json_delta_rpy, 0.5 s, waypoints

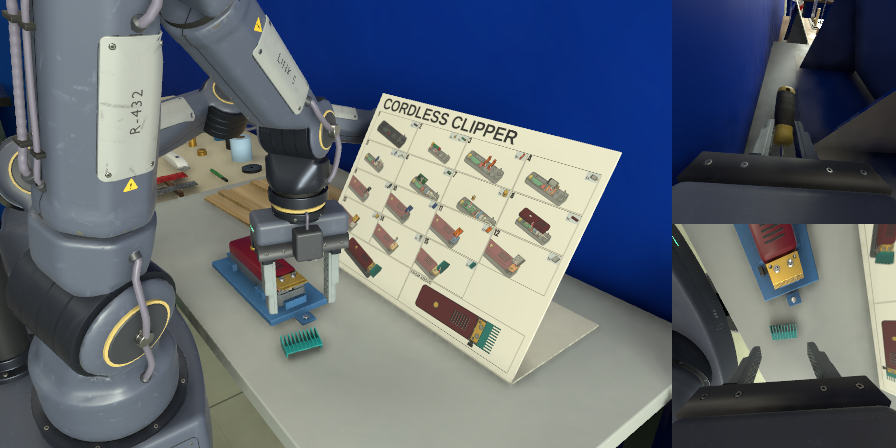R 297 -165 87, -3 2 -100, 96 -27 -3, 66. L 684 -36 50, 0 -86 -50, -100 0 0, 27. Base. Camera 17 -665 469, 50 74 -44, 82 -57 -3

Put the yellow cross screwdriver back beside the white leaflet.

{"right": {"position": {"x": -3.2, "y": -0.8, "z": -47.8}, "rotation": {"roll": -1.1, "pitch": -1.6, "yaw": 2.4}}, "left": {"position": {"x": 0.2, "y": -6.0, "z": -26.3}, "rotation": {"roll": 0.1, "pitch": 0.1, "yaw": 0.5}, "grip": 0.10}, "base": {"forward": 0.3, "left": -0.2, "turn_left": 0.1}}
